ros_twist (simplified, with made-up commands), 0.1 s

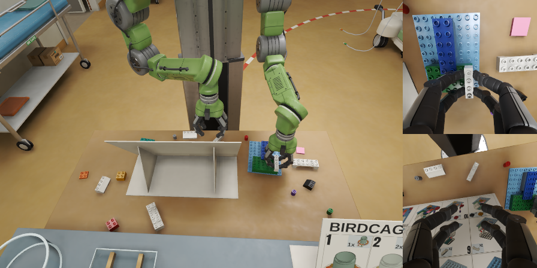R 230 -65 160, 0 0 -100, 35 94 0, 43, tips 19 -30 146, 18 29 146, -18 29 146, -18 -30 146. L 337 165 46, -1 0 -100, 38 93 -1, 9, tips 18 10 146, 18 -15 146, -18 -13 146, -18 12 146. Base. Camera 842 -151 802, -68 5 -73, 15 99 -7

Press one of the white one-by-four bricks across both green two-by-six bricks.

right_twist: {linear: {x: 0.000, y: 0.000, z: 0.000}, angular: {x: 0.00, y: 0.00, z: 0.00}}
right_gripper: {position: 0.043}
right_thumb: {thumb_x: 0.000, thumb_y: 0.000, thumb_z: 0.000}
right_index: {index_x: 0.000, index_y: 0.000, index_z: 0.000}
right_middle: {middle_x: 0.000, middle_y: 0.000, middle_z: 0.000}
right_ring: {ring_x: 0.000, ring_y: 0.000, ring_z: 0.000}
left_twist: {linear: {x: 0.000, y: 0.001, z: 0.013}, angular: {x: 0.00, y: 0.00, z: 0.00}}
left_gripper: {position: 0.012}
left_thumb: {thumb_x: 0.000, thumb_y: 0.000, thumb_z: 0.000}
left_index: {index_x: 0.000, index_y: 0.000, index_z: 0.000}
left_middle: {middle_x: 0.000, middle_y: 0.000, middle_z: 0.000}
left_ring: {ring_x: 0.000, ring_y: 0.000, ring_z: 0.000}
cmd_vel: {linear: {x: 0.000, y: 0.000}, angular: {z: 0.00}}
